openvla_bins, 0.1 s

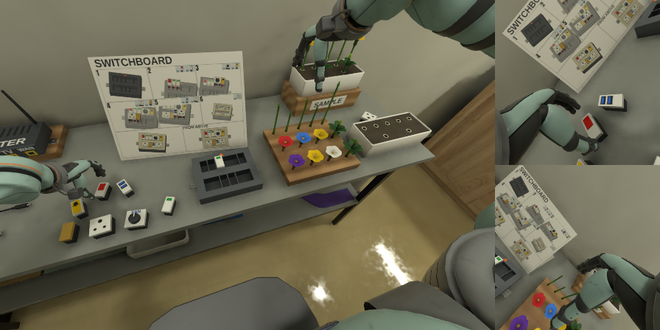R 125 -191 430, -4 60 80, -30 -77 56, 81, tips 13 -10 103, 18 89 104, 3 90 105. L -411 53 556, -4 59 81, 6 81 -59, 58, tips 13 -4 104, 18 -74 105, 4 -75 105. Base. Camera 553, 4 -59 -80

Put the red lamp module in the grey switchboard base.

128 128 128 128 128 128 255 128 128 128 128 128 128 128 128 128 128 131 132 128 128 128 181 128 128 128 128 128 128 128 128 128 128 128 128
